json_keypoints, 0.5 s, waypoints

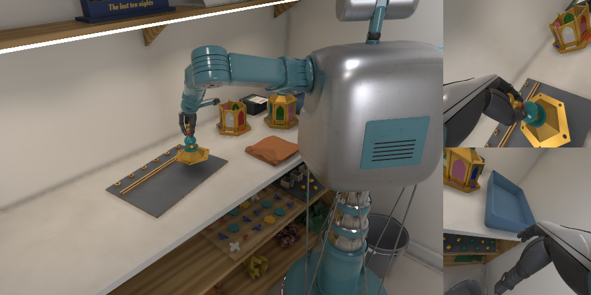R 399 -253 142, 0 0 -100, 100 0 0, 96, tips 15 -12 123, 21 106 124, 4 106 125. L 238 582 174, 0 1 -100, -88 -47 0, 13, tips 15 -33 124, 21 -62 125, 4 -60 125. Base. Camera -878 512 733, 87 -4 -50, -8 -100 -6
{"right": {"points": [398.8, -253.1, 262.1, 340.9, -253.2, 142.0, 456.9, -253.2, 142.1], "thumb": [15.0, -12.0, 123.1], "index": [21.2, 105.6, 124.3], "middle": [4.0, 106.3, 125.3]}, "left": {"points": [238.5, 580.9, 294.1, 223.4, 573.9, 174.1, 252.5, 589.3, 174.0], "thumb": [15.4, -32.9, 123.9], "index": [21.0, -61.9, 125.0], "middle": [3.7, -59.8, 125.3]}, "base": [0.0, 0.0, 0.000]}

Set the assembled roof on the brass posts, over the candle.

{"right": {"points": [398.9, -253.3, 261.8, 340.9, -253.3, 141.8, 456.9, -253.3, 141.8]}, "left": {"points": [328.2, 527.9, 357.6, 318.5, 525.4, 237.6, 337.7, 531.0, 237.6], "thumb": [16.3, -49.3, 118.0], "index": [20.3, -51.6, 121.7], "middle": [3.9, -52.8, 122.2]}, "base": [-0.1, 0.1, 0.000]}
